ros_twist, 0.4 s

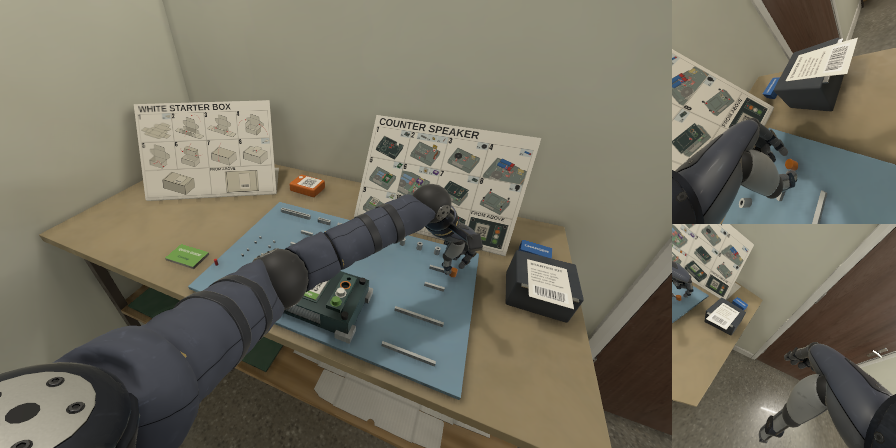R 500 -305 312, 0 0 -100, 100 0 0, 96, tips 15 -12 123, 21 106 124, 4 106 125, -13 107 122, -28 104 102. L 714 100 41, 0 0 -100, -85 52 0, 14, tips 15 -27 124, 15 -68 125, 6 -43 74, -10 -40 66, -21 -39 60. Base. Head 33 37. Camera 123 47 559, 67 43 -60, 54 -84 0

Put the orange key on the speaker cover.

right_twist: {linear: {x: 0.000, y: 0.000, z: 0.000}, angular: {x: 0.00, y: 0.00, z: 0.00}}
right_gripper: {position: 0.096}
right_thumb: {thumb_x: 0.000, thumb_y: 0.000, thumb_z: 0.000}
right_index: {index_x: 0.000, index_y: 0.000, index_z: 0.000}
right_middle: {middle_x: 0.000, middle_y: 0.000, middle_z: 0.000}
right_ring: {ring_x: 0.000, ring_y: 0.000, ring_z: 0.000}
right_little: {little_x: 0.000, little_y: 0.000, little_z: 0.000}
left_twist: {linear: {x: 0.000, y: -0.001, z: -0.019}, angular: {x: 0.00, y: 0.00, z: 0.01}}
left_gripper: {position: 0.014}
left_thumb: {thumb_x: 0.000, thumb_y: 0.000, thumb_z: 0.000}
left_index: {index_x: 0.000, index_y: 0.000, index_z: 0.000}
left_middle: {middle_x: 0.000, middle_y: 0.000, middle_z: 0.000}
left_ring: {ring_x: 0.000, ring_y: 0.000, ring_z: 0.000}
left_little: {little_x: 0.000, little_y: 0.000, little_z: 0.000}
cmd_vel: {linear: {x: 0.000, y: 0.000}, angular: {z: 0.000}}
head: {pan: 0.00, tilt: 0.00}
